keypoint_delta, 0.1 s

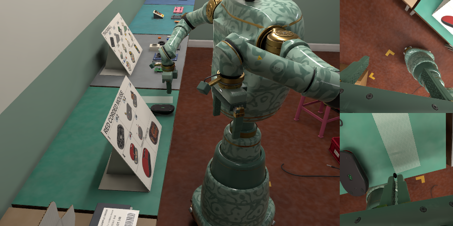R -9 830 1530, 4 100 2, 14 -2 99, 6. L 152 526 781, 0 100 0, -31 0 95, 110. Base. Camera 903, 0 53 85, 100 1 0

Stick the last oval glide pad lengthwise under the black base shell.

R467500459501501496503500504 L500500500 B500500500
